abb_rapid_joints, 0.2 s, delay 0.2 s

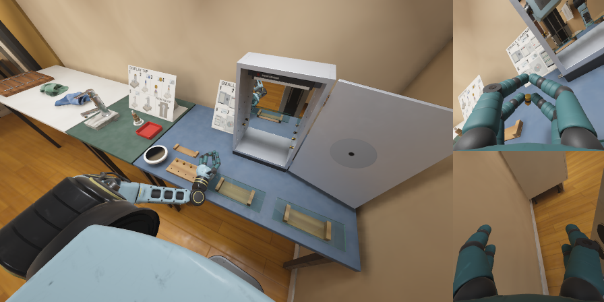R joints -9 5 -34 33 18 -87 -51, -76 -239 616, -89 -22 -40, -1 89 -46, 112, tips 19 -66 131, 19 66 131, -19 66 131, -19 -66 131. L joints 5 53 -60 97 105 69 -1, 487 327 913, 97 23 7, 22 -73 -64, 0, tips 19 7 130, 19 -6 130, -19 -13 132, -19 11 131. Torso joints 782. Base. Camera 118 40 1479, 56 33 -76, 50 -87 0
T_ROB_R: MoveAbsJ [-9.3,5.2,-34.2,32.8,18.4,-86.9,-51.2], vmax, fine, tool0;
T_ROB_R: g_MoveTo 111.7;
T_ROB_R: Set_thumb [18.6,-65.9,131.2];
T_ROB_R: Set_index [18.6,65.7,131.2];
T_ROB_R: Set_middle [-18.6,65.7,131.2];
T_ROB_R: Set_ring [-18.6,-65.7,131.2];
T_ROB_L: MoveAbsJ [5.5,53.2,-60.2,97.0,105.2,69.4,-0.9], vmax, fine, tool0;
T_ROB_L: g_MoveTo 0.0;
T_ROB_L: Set_thumb [18.6,7.2,130.4];
T_ROB_L: Set_index [18.6,-6.2,130.2];
T_ROB_L: Set_middle [-18.6,-12.7,131.6];
T_ROB_L: Set_ring [-18.6,11.2,131.4];
Set_torso [782.5];
Set_base [0.0,0.0,0.0];

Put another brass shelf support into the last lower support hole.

T_ROB_L: MoveAbsJ [17.9,40.3,-61.9,89.9,109.8,62.9,-31.8], vmax, fine, tool0;
T_ROB_L: Set_thumb [18.6,5.7,129.9];
T_ROB_L: Set_index [18.6,-3.8,129.2];
T_ROB_L: Set_middle [-18.6,-6.1,129.2];
T_ROB_L: Set_ring [-18.6,4.8,129.1];
